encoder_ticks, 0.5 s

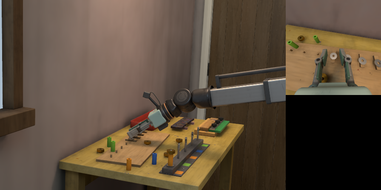R joints 2 77 165 165 32 -27 140, 1000 21 819, 79 22 -58, 27 -96 0, 36. Torso joints 637. Camera 415 1450 1220, 35 -92 -17, -93 -37 4
2072,2925,165,165,2416,1739,3643,36,637

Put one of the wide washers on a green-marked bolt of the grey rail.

2072,2916,167,167,2425,1746,3633,11,637
